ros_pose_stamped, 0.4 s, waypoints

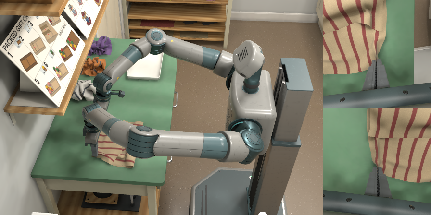R 721 -42 834, 10 0 -100, 0 100 0, 2. L 723 152 833, 9 1 -100, 1 100 1, 2. Base. Camera 289 1256 2195, 8 -72 -69, -100 -10 -2
right_pose: {position: {x: 0.7208, y: -0.0417, z: 0.8345}, orientation: {x: 0.002, y: 0.999, z: 0.000, w: 0.050}}
right_gripper: {position: 0.0022}
left_pose: {position: {x: 0.7229, y: 0.1521, z: 0.8333}, orientation: {x: 0.006, y: 0.999, z: 0.003, w: 0.047}}
left_gripper: {position: 0.0022}
base: {forward: 0.0000, left: 0.0000, turn_left: 0.000}

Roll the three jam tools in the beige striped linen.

right_pose: {position: {x: 0.6892, y: -0.0417, z: 0.8688}, orientation: {x: 0.002, y: 0.994, z: 0.002, w: 0.111}}
right_gripper: {position: 0.0040}
left_pose: {position: {x: 0.6907, y: 0.1531, z: 0.8674}, orientation: {x: 0.005, y: 0.994, z: 0.001, w: 0.109}}
left_gripper: {position: 0.0040}
base: {forward: -0.0001, left: 0.0002, turn_left: 0.000}
